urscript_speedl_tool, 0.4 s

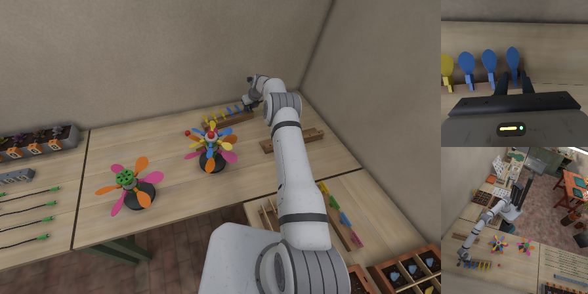R 157 750 831, -12 95 28, 92 0 39, 26. Base. Head 11 53. Camera 801, 0 80 60, 100 0 0

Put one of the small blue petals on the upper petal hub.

speedl(in_tool([-0.001, -0.001, 0.000, 0.00, 0.00, 0.00]), a=5)
rq_move(237)
set_base([0.000, 0.000, 0.000])
set_head([0.00, 0.00])
